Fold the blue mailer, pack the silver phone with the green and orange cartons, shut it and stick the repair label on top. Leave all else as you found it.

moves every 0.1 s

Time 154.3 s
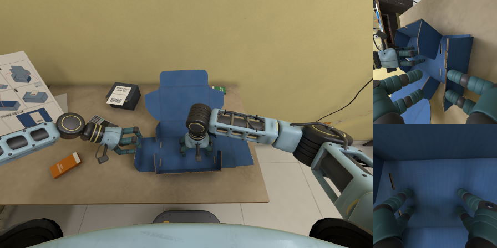C556 R508647316500600500400500497078t519452631i519546631m481548631r481453631e580586291 L454631313576565504435576498035t519526610i519474610m481475610r481525610e375565253 E500556

Rt499501500r500499500 L467511499499500512500t500501500i500499500m500499500r500502500
Rm500499500 L472515500499500511500r500502500
Rr500499500 L477516499500500509500
L483510499
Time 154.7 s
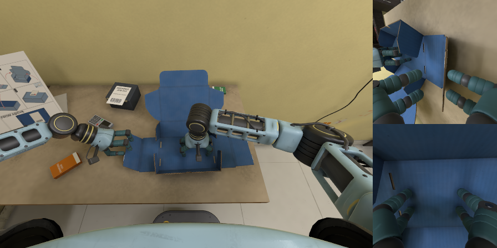C556 R508647316500600500400500497078t519452631i519547631m481547631r481453631e580586291 L445636313568574503426568497036t519526610i519474610m481474610r481526610e374563251 E500556

L487502499
hold
Rt499501500i500502501
L500499500
Rt499502500
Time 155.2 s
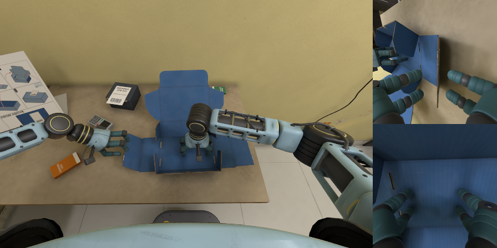C556 R508647316500600500400500497078t518453631i519547631m481547631r481453631e580586291 L442636313567575503425567497036t519526610i519474610m481474610r481526610e373562250 E500556

Ri500502500
Rr500499500
Rt500501500 L500500496500500499500t500502502i500498502m500498502r500502502
L499501488500500496500
L498501479500500493500t500505504i500495504m500495504r500505504
L497502474500500492500
